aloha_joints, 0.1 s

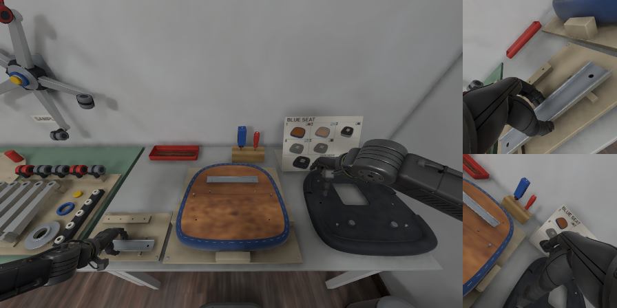R joints 61 78 -58 133 58 -75 56, 448 -277 1051, -1 0 -100, 100 0 -1, 61, tips 13 -10 103, 13 89 104, 5 37 62, -9 33 56, -18 33 50. L joints 49 93 -103 118 -4 -25 93, 335 410 812, 0 0 -100, -100 0 0, 33, tips 13 -16 105, 20 -61 106, 6 -62 106, -9 -33 55, -18 -33 50. Torso joints 766. Base. Head 0 42. Camera 136 0 1443, 74 0 -67, 0 -100 0
[0.847, 1.625, -1.798, 2.056, -0.067, -0.433, 1.619, 0.41, 0.013, -0.016, 0.105, 0.020, -0.061, 0.106, 0.006, -0.062, 0.106, -0.009, -0.033, 0.055, -0.018, -0.033, 0.050, 1.059, 1.360, -1.007, 2.323, 1.017, -1.304, 0.975, 0.75, 0.013, -0.010, 0.103, 0.013, 0.089, 0.104, 0.005, 0.037, 0.062, -0.009, 0.033, 0.056, -0.018, 0.033, 0.050, 0.766, 0.000, 0.000, 0.000, -0.001, 0.732]

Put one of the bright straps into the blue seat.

[0.847, 1.625, -1.798, 2.056, -0.068, -0.433, 1.619, 0.20, 0.014, -0.034, 0.100, 0.019, -0.051, 0.103, 0.005, -0.052, 0.103, -0.009, -0.034, 0.053, -0.017, -0.034, 0.048, 1.059, 1.361, -1.007, 2.323, 1.017, -1.303, 0.975, 0.75, 0.013, -0.011, 0.103, 0.012, 0.089, 0.104, 0.005, 0.037, 0.062, -0.009, 0.033, 0.056, -0.018, 0.032, 0.051, 0.766, 0.000, 0.000, 0.000, -0.001, 0.732]
